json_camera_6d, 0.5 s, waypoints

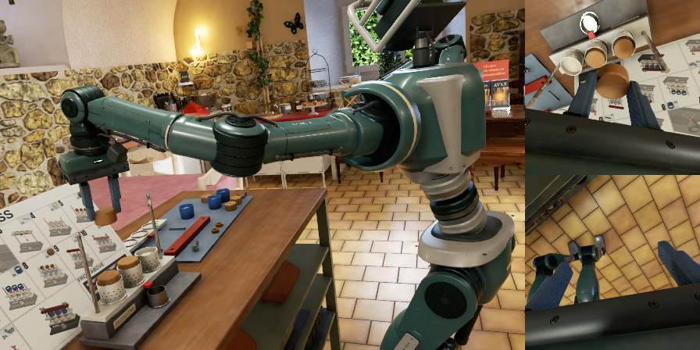R 383 -67 1510, 13 96 25, 65 -27 71, 110. L -311 68 844, 4 93 36, -79 25 -56, 39. Base. Camera 1341, -13 -96 -25
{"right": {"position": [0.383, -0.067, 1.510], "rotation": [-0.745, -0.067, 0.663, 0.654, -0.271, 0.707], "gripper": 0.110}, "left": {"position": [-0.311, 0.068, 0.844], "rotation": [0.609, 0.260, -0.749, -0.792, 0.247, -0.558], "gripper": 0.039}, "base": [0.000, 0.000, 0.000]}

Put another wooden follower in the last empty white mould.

{"right": {"position": [0.383, -0.067, 1.510], "rotation": [-0.745, -0.067, 0.663, 0.654, -0.271, 0.707], "gripper": 0.110}, "left": {"position": [-0.294, 0.098, 0.902], "rotation": [0.319, 0.333, -0.887, -0.944, 0.190, -0.268], "gripper": 0.033}, "base": [0.000, 0.000, 0.000]}
